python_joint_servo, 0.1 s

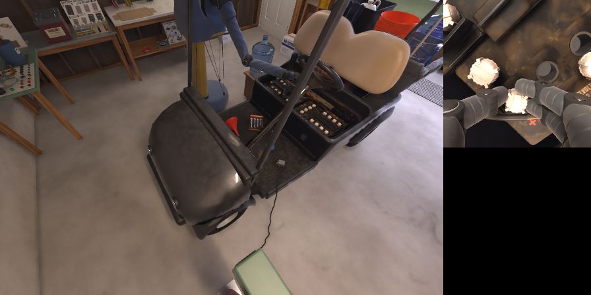R joints 15 26 60 64 -9 -93 -11, 464 -967 531, 0 0 -100, 73 -69 0, 15, tips 0 -23 176, 15 7 173, -15 23 178. Torso joints 671. Base. Camera -934 -1978 1822, 29 51 -81, 87 -50 0
arm.servo_j([0.261, 0.451, 1.047, 1.117, -0.161, -1.631, -0.185])
arm.gripper.move(0.015)
arm.move_thumb(0.000, -0.023, 0.176)
arm.move_index(0.015, 0.007, 0.173)
arm.move_middle(-0.015, 0.023, 0.178)
torso.move(0.671)
base.move(0.000, 0.000, 0.000)

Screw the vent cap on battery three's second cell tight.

arm.servo_j([0.261, 0.454, 1.022, 1.115, -0.076, -1.626, -0.085])
arm.gripper.move(0.000)
arm.move_thumb(0.000, -0.005, 0.170)
arm.move_index(0.015, 0.008, 0.173)
arm.move_middle(-0.015, 0.004, 0.172)
